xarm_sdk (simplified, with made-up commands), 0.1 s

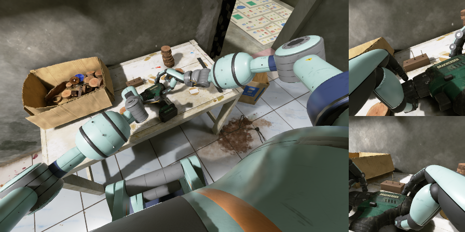R 619 -129 38, 9 69 -72, 89 27 37, 42, tips 15 14 124, 24 72 126, 6 71 126, -10 43 55. L 581 -9 32, 36 -14 -92, -90 -31 -30, 27, tips 15 -17 124, 15 -75 126, 7 -43 72, -10 -40 64. Camera 111 -23 596, 49 -17 -85, -33 -95 0
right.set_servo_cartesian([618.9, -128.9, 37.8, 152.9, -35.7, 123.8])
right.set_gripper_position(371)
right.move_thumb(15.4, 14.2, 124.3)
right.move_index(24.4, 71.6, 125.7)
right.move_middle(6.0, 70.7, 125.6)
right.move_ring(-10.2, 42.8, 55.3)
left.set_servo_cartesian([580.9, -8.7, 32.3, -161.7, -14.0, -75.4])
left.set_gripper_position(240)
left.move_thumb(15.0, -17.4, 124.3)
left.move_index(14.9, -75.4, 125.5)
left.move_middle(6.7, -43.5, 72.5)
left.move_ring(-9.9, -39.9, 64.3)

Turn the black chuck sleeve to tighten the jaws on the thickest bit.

right.set_servo_cartesian([619.1, -129.3, 38.0, 152.7, -35.6, 124.0])
right.set_gripper_position(241)
right.move_thumb(17.2, 41.3, 118.2)
right.move_index(22.8, 58.9, 122.8)
right.move_middle(5.8, 58.3, 121.4)
right.move_ring(-10.2, 42.0, 55.8)
left.set_servo_cartesian([582.0, -7.5, 32.5, -178.3, -14.8, -71.2])
left.set_gripper_position(239)
left.move_thumb(15.1, -17.3, 124.3)
left.move_index(14.7, -75.8, 125.5)
left.move_middle(6.7, -43.6, 74.0)
left.move_ring(-9.8, -39.9, 65.8)
